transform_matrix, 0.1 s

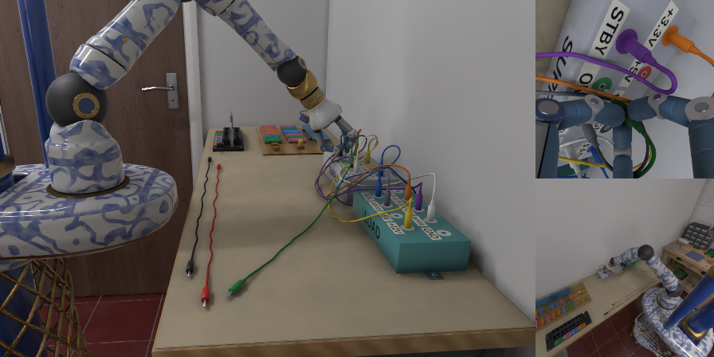R 661 214 944, 61 1 -79, 79 0 61, 7, tips 0 -9 129, 12 5 133, -12 4 133. Base. Camera 361 -862 1215, 8 95 -31, 100 -8 0
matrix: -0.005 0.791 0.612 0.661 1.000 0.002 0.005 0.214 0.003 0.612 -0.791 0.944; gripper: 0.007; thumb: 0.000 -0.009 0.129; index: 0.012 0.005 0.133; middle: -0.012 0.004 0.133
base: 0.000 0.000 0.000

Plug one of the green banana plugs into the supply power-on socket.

matrix: -0.006 0.791 0.611 0.661 1.000 0.003 0.005 0.213 0.002 0.611 -0.791 0.943; gripper: 0.000; thumb: 0.000 -0.008 0.129; index: 0.003 0.001 0.128; middle: -0.004 0.001 0.127
